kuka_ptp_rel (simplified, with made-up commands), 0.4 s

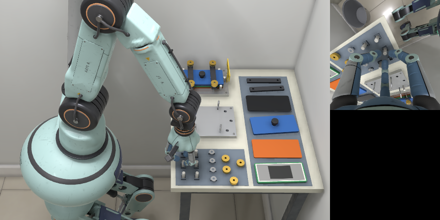R joints 15 0 142 6 27 -140, 254 -72 55, 0 0 -100, -50 87 0, 20, tips 0 -18 146, 15 9 147, -16 9 146. Torso joints 192. Base. Camera 194 -843 1209, 0 64 -77, 100 -1 -1

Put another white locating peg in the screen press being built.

PTP_REL {A1 -0.94, A2 4.31, A3 0.71, A4 0.81, A5 -5.06, A6 -0.05}
GRIP(20.4)
